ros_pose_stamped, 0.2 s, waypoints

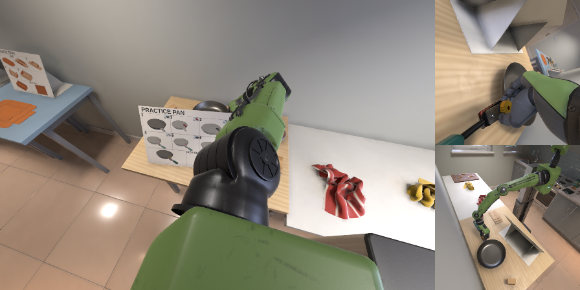R 147 -735 71, 14 -35 -93, 84 54 -8, 24, tips 15 25 124, 25 63 126, 6 65 125, -10 40 62. Base. Head -74 56. Camera 69 -70 700, 15 -54 -83, -96 -27 0
pose: {position: {x: 0.1469, y: -0.7346, z: 0.0714}, orientation: {x: 0.461, y: 0.866, z: -0.122, w: 0.148}}
gripper: {position: 0.0244}
thumb: {thumb_x: 0.0151, thumb_y: 0.0245, thumb_z: 0.1243}
index: {index_x: 0.0247, index_y: 0.0629, index_z: 0.1261}
middle: {middle_x: 0.0065, middle_y: 0.0650, middle_z: 0.1248}
ring: {ring_x: -0.0103, ring_y: 0.0400, ring_z: 0.0622}
base: {forward: 0.0000, left: 0.0000, turn_left: 0.000}
head: {pan: -1.300, tilt: 0.970}

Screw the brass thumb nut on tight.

pose: {position: {x: 0.1473, y: -0.7352, z: 0.0718}, orientation: {x: 0.496, y: 0.852, z: -0.118, w: 0.122}}
gripper: {position: 0.0100}
thumb: {thumb_x: 0.0161, thumb_y: 0.0325, thumb_z: 0.1222}
index: {index_x: 0.0231, index_y: 0.0556, index_z: 0.1239}
middle: {middle_x: 0.0064, middle_y: 0.0620, middle_z: 0.1238}
ring: {ring_x: -0.0103, ring_y: 0.0400, ring_z: 0.0593}
